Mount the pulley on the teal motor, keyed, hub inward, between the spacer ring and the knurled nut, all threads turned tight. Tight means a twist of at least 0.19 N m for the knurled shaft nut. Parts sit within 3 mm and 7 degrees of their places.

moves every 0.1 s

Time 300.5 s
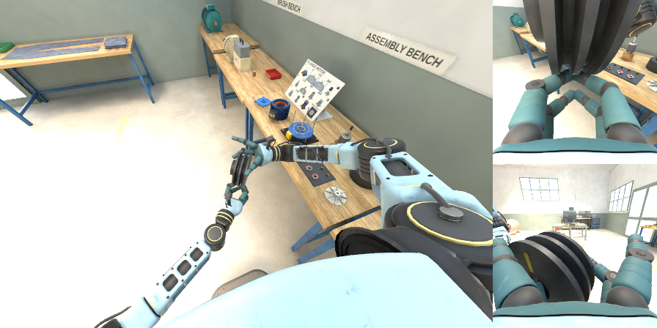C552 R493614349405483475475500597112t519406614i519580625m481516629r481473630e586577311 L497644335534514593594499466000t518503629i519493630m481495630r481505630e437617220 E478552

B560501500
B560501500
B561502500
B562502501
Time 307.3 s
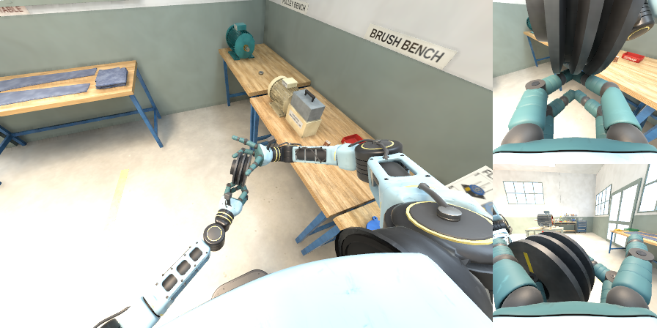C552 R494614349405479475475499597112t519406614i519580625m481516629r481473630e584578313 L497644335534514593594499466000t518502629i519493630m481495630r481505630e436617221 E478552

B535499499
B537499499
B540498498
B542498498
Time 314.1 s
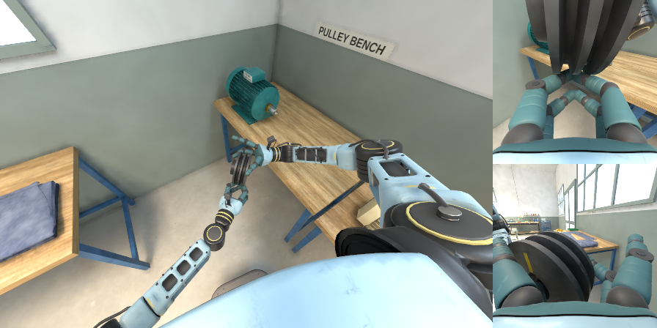C552 R494614349405480476475500597112t519406613i519580625m481516630r481473630e585578312 L497644335534514593594499466000t518502629i519493630m481495630r481505630e437617219 E478552

R498494496498500499500 B559506471
R498494495 B559506470
B559505470
B557505472
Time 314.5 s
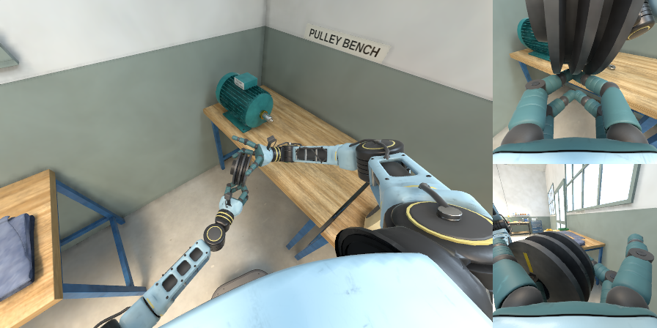C552 R494614349405480475475500597112t519406613i519580625m481516630r481473630e585578312 L497644335534514593594499466000t518502629i519493630m481495630r481505630e437617219 E478552

B555505473
B552505474
B548505476
B543505479
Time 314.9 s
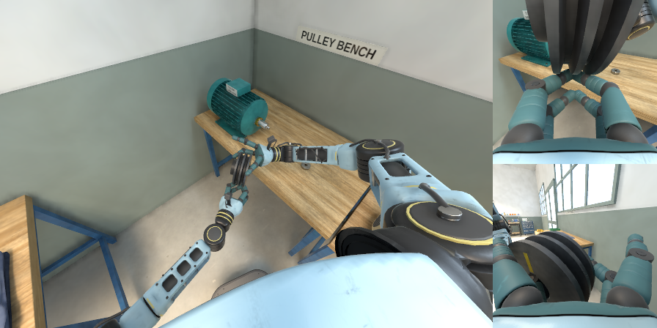C552 R494614348405480475475500597112t519406613i519580625m481516630r481473630e585578312 L497644335534514593594499466000t518502629i519493630m481495630r481505630e437617219 E478552

B538504481
B532503484
B526503487
B520503490
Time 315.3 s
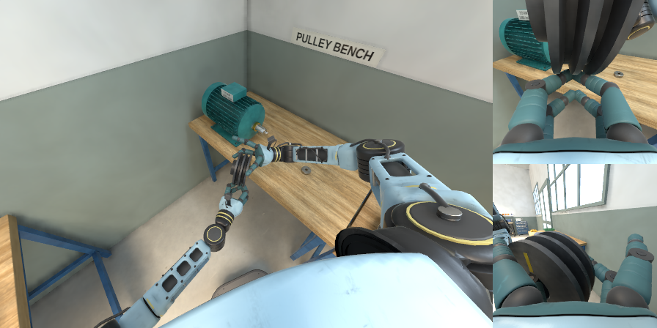C552 R494614348405480475475500597112t519406613i519580625m481516630r481473630e585578312 L497644334534514593594499466000t518502629i519493630m481495630r481505630e436617220 E478552

B514502493
hold
hold
hold
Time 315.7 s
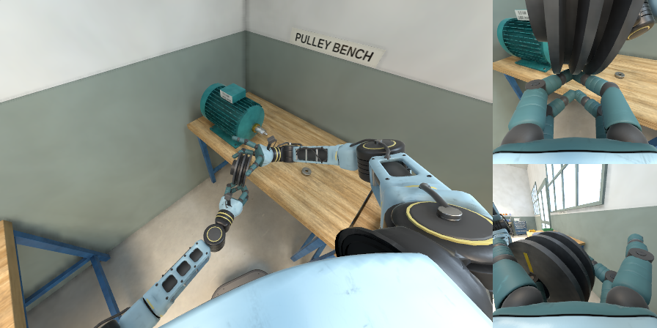C552 R494614348405480475475500597112t519406613i519580625m481516630r481473630e585578313 L497644334534514593594499466000t518502629i519493630m481495630r481505630e435617221 E478552

hold
hold
hold
hold
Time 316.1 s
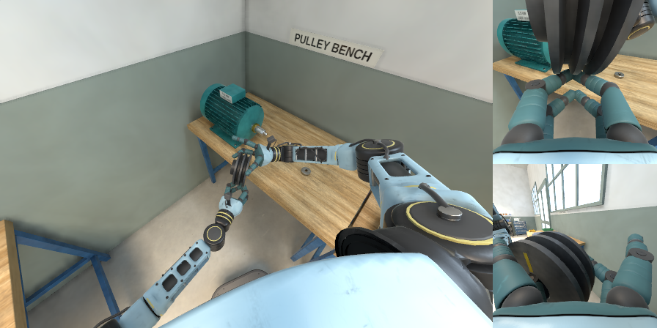C552 R494614349405480475475500597112t519406613i519580625m481516630r481473630e584578314 L497644335534514593594499466000t518502629i519493630m481495630r481505630e435617222 E478552

hold
R498494495498500499500
hold
hold
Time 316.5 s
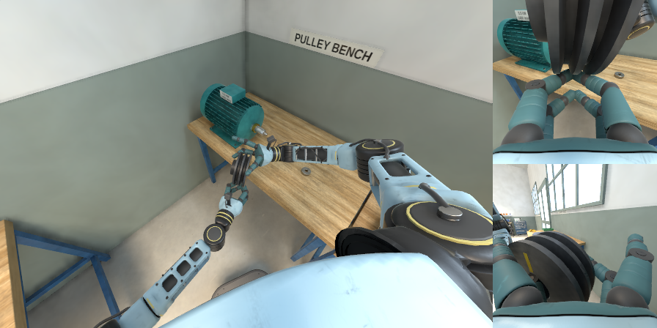C552 R494614349405480475474500597112t519406613i519580625m481516630r481473630e584578314 L497644335534514593594499466000t518502629i519493630m481495630r481505630e435617222 E478552

hold
R498493497497500502500 L499496497
B502500498
B508501492
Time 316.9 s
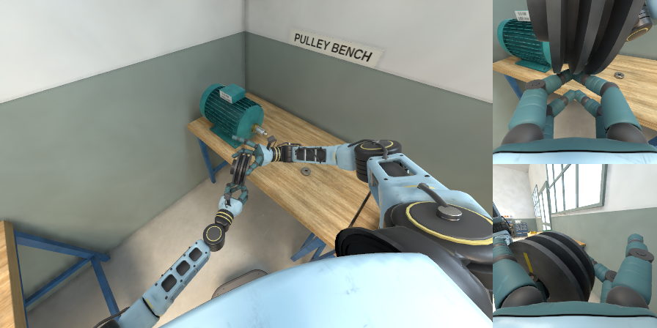C552 R494614349406478475474501597112t519406613i519580625m481516630r481473630e584578314 L496643335534514593594499466000t518502629i519493630m481495630r481505630e435617222 E478552

B516503484
B523504477
B530505470
R497496499 B537505464
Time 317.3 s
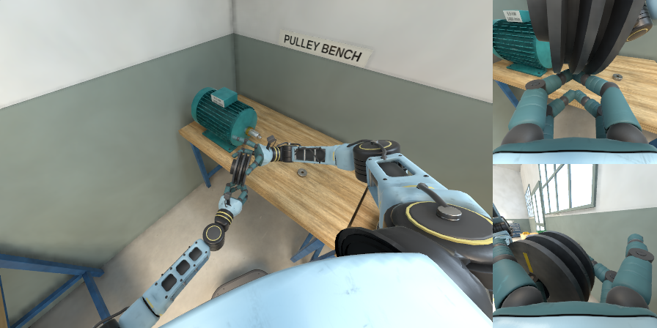C552 R493614350406478475474501597112t519406613i519580625m481516630r481473630e583579315 L496643336534514593594499466000t518502629i519493630m481495630r481505630e436617220 E478552

B543506458
B547507453
B551507449
B555507445
